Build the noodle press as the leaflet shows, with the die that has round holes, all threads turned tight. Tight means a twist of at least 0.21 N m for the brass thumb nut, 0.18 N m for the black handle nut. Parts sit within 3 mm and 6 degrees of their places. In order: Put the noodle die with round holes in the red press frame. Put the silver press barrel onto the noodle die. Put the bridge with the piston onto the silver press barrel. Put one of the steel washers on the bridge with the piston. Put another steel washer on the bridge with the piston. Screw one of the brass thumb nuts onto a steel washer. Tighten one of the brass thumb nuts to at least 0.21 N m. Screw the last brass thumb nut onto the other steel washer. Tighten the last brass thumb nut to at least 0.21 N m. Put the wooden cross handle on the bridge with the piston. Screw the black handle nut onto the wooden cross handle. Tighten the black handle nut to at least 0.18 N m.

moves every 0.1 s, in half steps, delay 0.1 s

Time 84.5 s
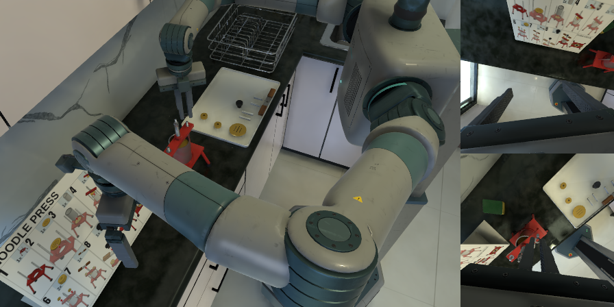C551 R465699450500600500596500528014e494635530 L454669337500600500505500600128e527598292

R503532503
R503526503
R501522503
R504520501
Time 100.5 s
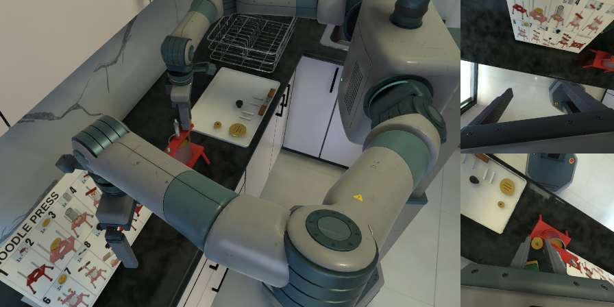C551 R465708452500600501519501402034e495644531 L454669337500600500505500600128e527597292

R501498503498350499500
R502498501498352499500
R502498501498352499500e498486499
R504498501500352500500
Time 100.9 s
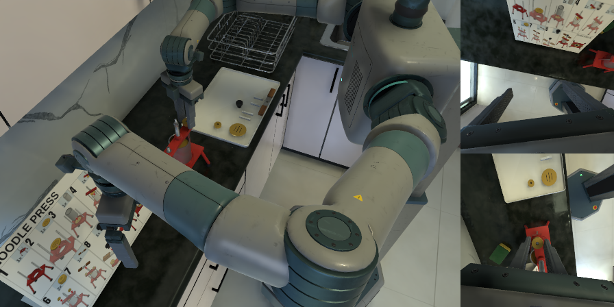C551 R465708452500600500586500449034e495642531 L454669337500600500505500600128e527597292

R503498503500352500500
R503498503500350500500
R502498501500350500500
R502498501500350500500
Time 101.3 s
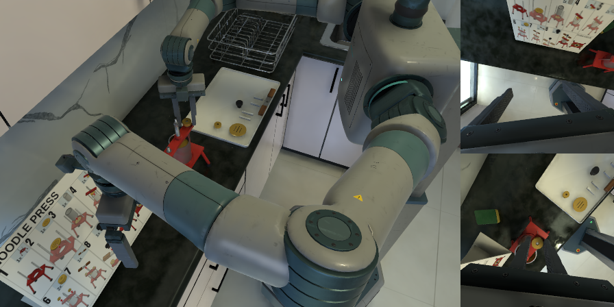C551 R465708452500600500595500531034e494640531 L454669337500600500505500600128e527597292

R502498501500352500500
R502498501500352500500
R503498503500352500500
R503498503500352500500
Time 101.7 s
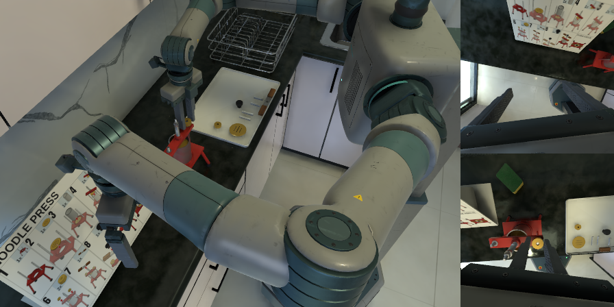C551 R465708451500600500549500587034e494639531 L454669337500600500505500600128e527597292

R503498503500352500500
R502498501500352500500
R502498501500350500500
R502498501500364500500
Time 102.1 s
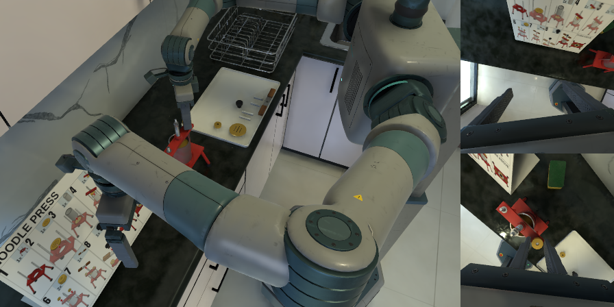C551 R465708451500600500458500591034e494638532 L454669337500600500505500600128e527597292

R504498501500406500500
hold
hold
hold
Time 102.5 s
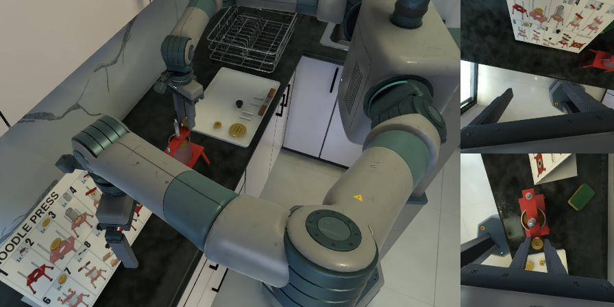C551 R465708451500600500425500567034e494637531 L454669337500600500505500600128e527597292

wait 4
R503500503
hold
hold
hold
R503498503500500500466
hold
hold
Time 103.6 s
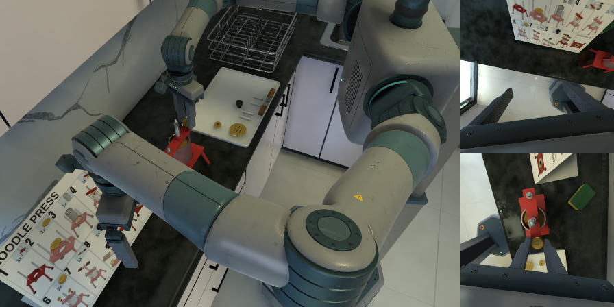C551 R465708452500600500425500567032e494637532 L454669337500600500505500600128e527597292

hold
hold
R504498501500534500500
R504498501500580500500e499498497
R504498501500620500500
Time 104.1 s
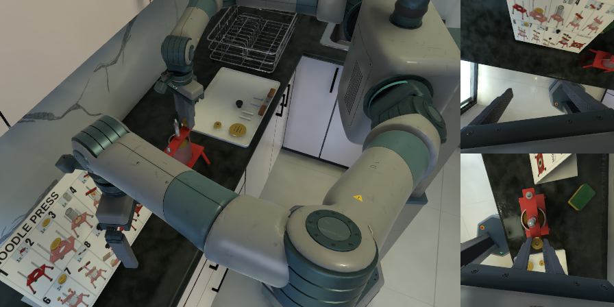C551 R465708452500600500427500569027e494637532 L454669337500600500505500600128e527597292

R504498501500640500500
R504498501500646500500
R504498501500648500500
R504498501500648500500
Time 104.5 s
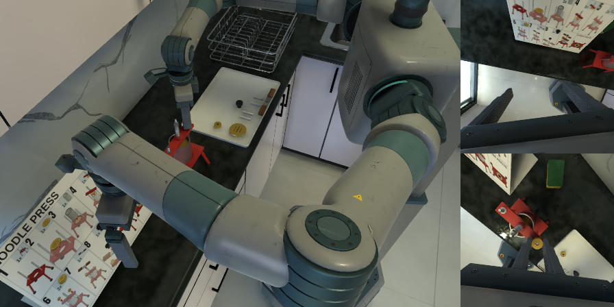C551 R465708452500600500501500600027e494638532 L454669337500600500505500600128e527597292

R504498501500650500500
R504498501500650500500
R504498501500650500500
R504498501500648500500
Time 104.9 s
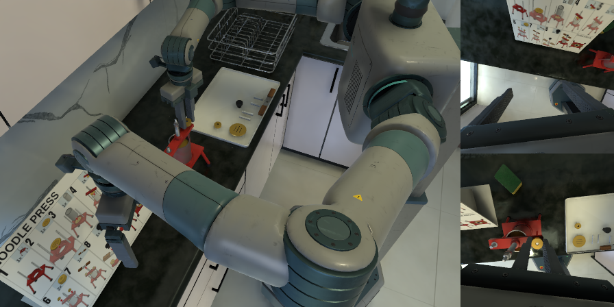C551 R465708452500600500569500573027e495639532 L454669337500600500505500600128e527597292

R504498501500648500500e499504497
R504498501500648500500
R504498501500648500500
R504498501500650500500
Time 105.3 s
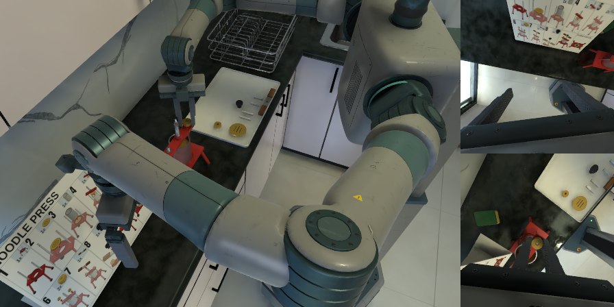C551 R465708452500600500600500497027e495640532 L454669337500600500505500600128e527598292

R502498501500650500500
R502498501500650500500
R502498501500648500500
R502498501499648502500
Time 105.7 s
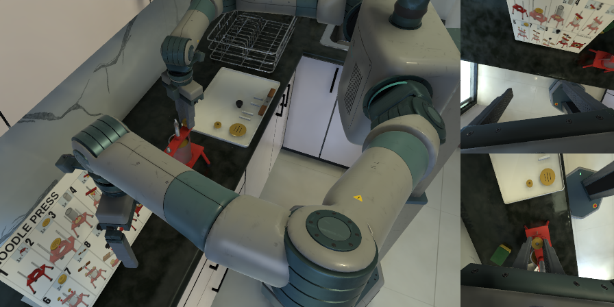C551 R465708452500600500564500423027e495642531 L454669337500600500505500600128e527598292

R502498501499648502500
R502498501500650500500
R501498503500650500500
R501498503500650500500
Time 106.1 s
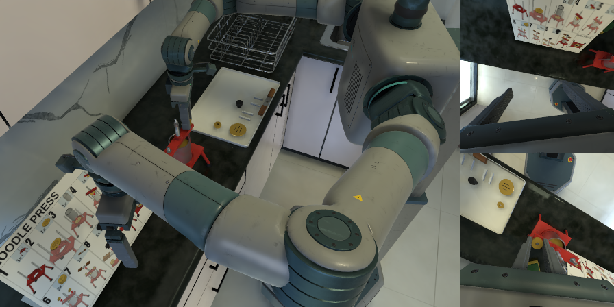C551 R465708452500600500485500401027e495645531 L454669337500600500505500600128e527598292

R501498503500648500500
R501498503500648500500
R503498503500648500500
R503498503500616500500e500506496
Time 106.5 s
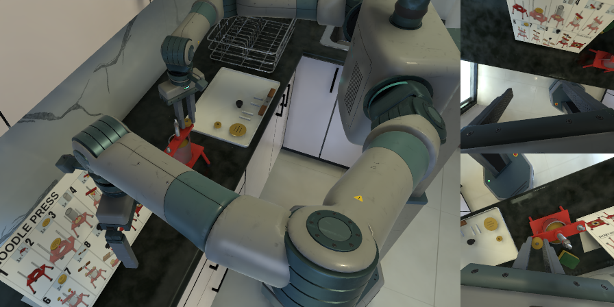C551 R465708452500600500416500445027e495647531 L454669337500600500505500600128e527598292

R503498503500570500500
hold
hold
hold
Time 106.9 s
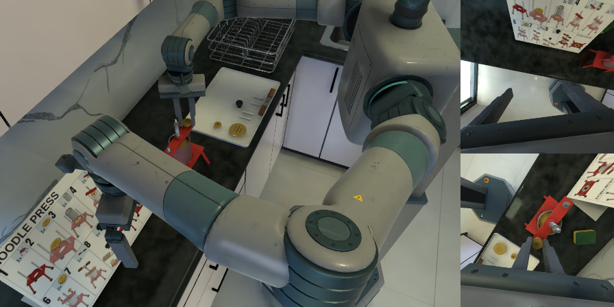C551 R465708452500600500400500493027e495648531 L454669337500600500505500600128e527597292

hold
R503498503500500500510
R503498503500500500507
hold
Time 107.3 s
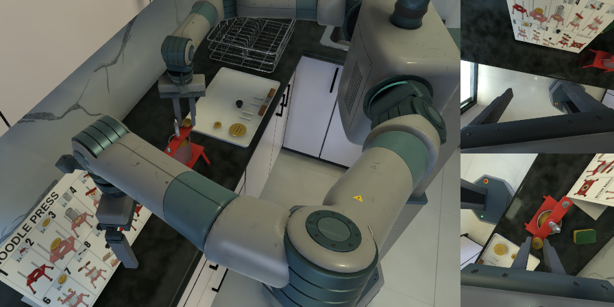C551 R465708452500600500400500494038e495648531 L454669337500600500505500600128e527597292

R502498501
R502498501500486500500
R502496501500444500500
R502496501500400500500
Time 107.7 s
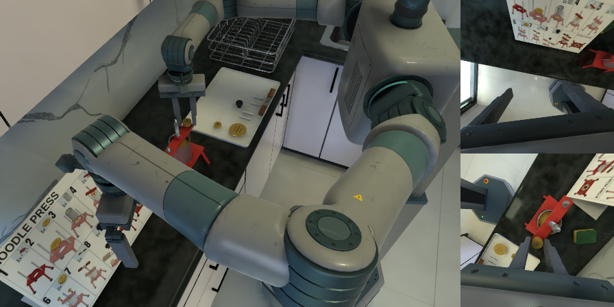C551 R465708452500600500400500493034e495648531 L454669337500600500505500600128e527597292

R502496501500368500500
R504498501499356502500
R504498501499352502500
R503498503500350500500
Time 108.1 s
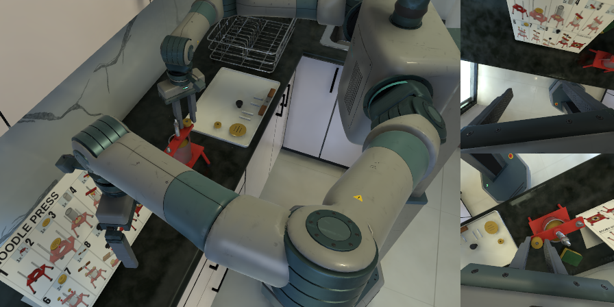C551 R465708452500600500424500435034e495646531 L454669337500600500505500600128e527597292

R503498503500350500500
R502498501500350500500
R502498501500352500500
R504498501500352500500
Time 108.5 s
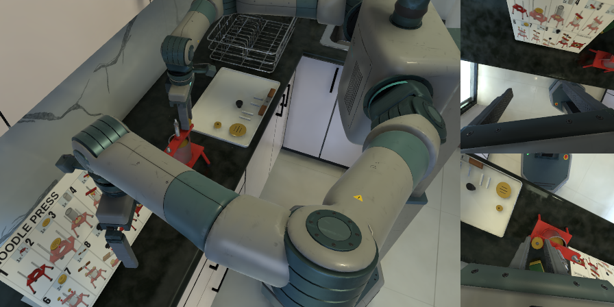C551 R465708452500600500499500400034e495644531 L454669337500600500505500600128e527597292

R503498503500352500500
R503498503500352500500
R501498503500352500500
R502498501498350499500
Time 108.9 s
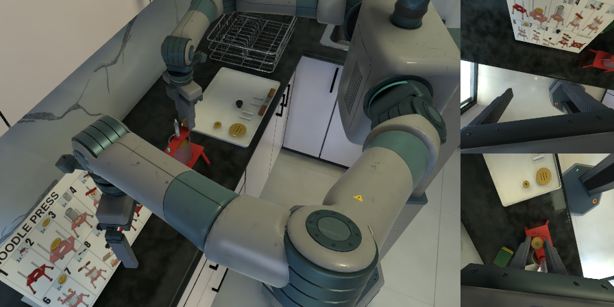C551 R465708452500600501574500432034e495642531 L454669337500600500505500600128e527597292

R502498501498350499500
R504498501500350500500e498484499
R503498503500352500500
R503498503500352500500
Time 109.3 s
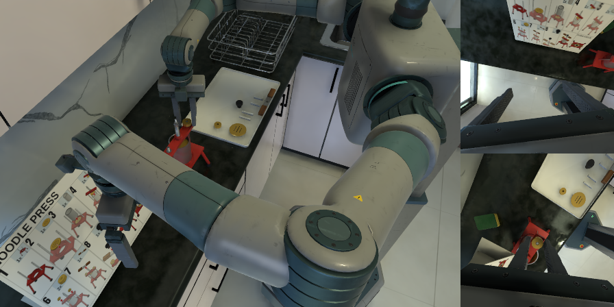C551 R465708452500600500598500521034e494640532 L454669337500600500505500600128e527597292

R503498503500352500500
R501498503500352500500
R502498501500352500500
R502498501500352500500
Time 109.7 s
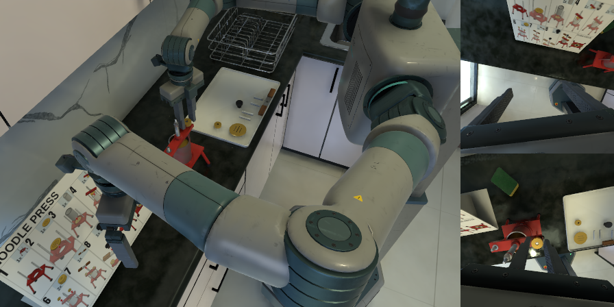C551 R465708452500600500549500587034e494639532 L454669337500600500505500600128e527597292

R504498501500350500500
R504498501500350500500
R503498503500350500500
R503498503500366500500
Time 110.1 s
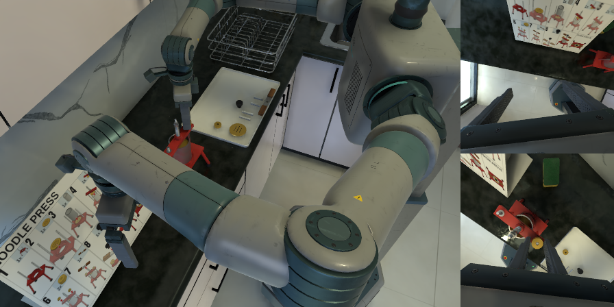C551 R465708452500600500467500595034e494638532 L454669337500600500505500600128e527597292

R501498503500408500500
R502498501500452500500
hold
R504498501
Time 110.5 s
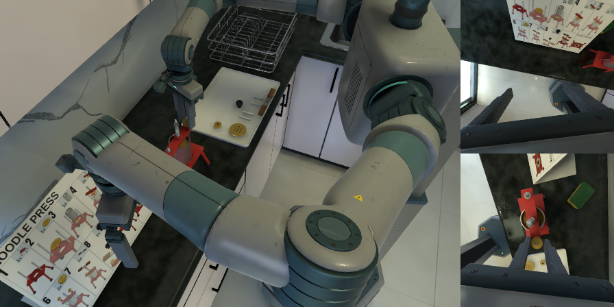C551 R465708452500600500425500567034e494637532 L454669337500600500505500600128e527597292

hold
hold
hold
R501498503500500500465
hold
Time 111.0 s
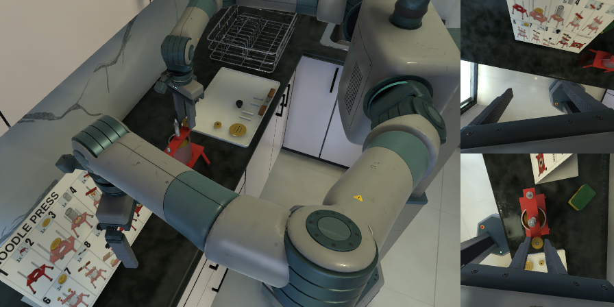C551 R465708452500600500425500566034e494637532 L454669337500600500505500600128e527597292

hold
hold
R502500501499514502500
R502500501499556502500
R502500501500602500500e500502500
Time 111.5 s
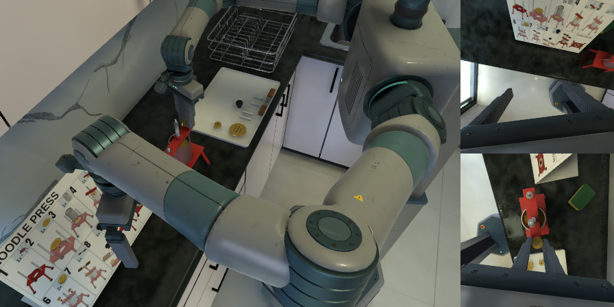C551 R465708452500600500427500569027e494637532 L454669337500600500505500600128e527597292

R502500501500634500500
R502500501500646500500
R502500501500648500500
R501500503500648500500
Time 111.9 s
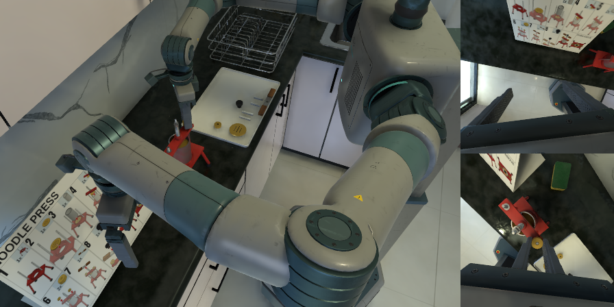C551 R465708452500600500491500600027e494638532 L454669337500600500505500600128e527598292

R501500503500648500500
R501500503500648500500
R501500503500650500500
R501500503500650500500
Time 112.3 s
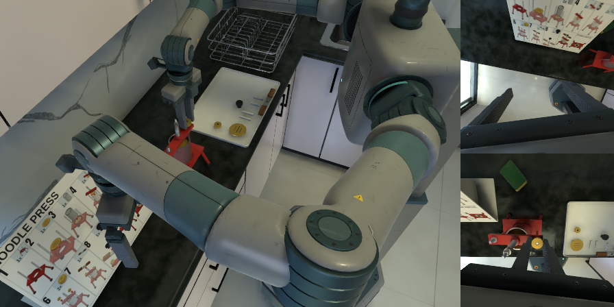C551 R465708452500600500560500580027e494639532 L454669337500600500505500600128e527598292

R503500503500650500500
R503500503500650500500
R503500503500648500500e500508496
R504500501500648500500
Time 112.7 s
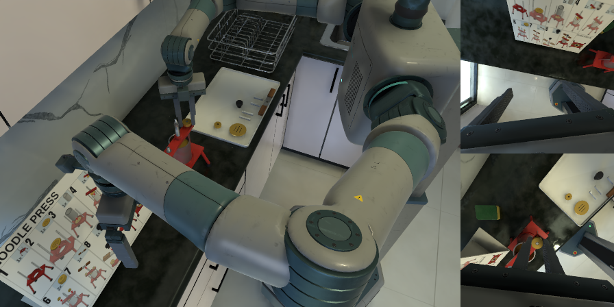C551 R465708452500600500600500497027e495641532 L454669337500600500505500600128e527597292

R504500501500648500500
R504500501500650500500
R504500501500650500500
R504500501500650500500
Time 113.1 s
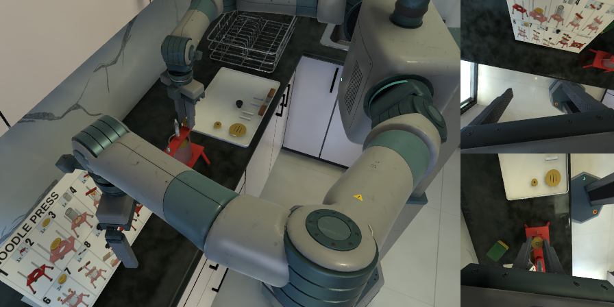C551 R465708452500600500572500430027e495642532 L454669337500600500505500600128e527597292

R504500501500648500500e500512496
R504500501500648500500
R504500501500648500500
R504500501500650500500
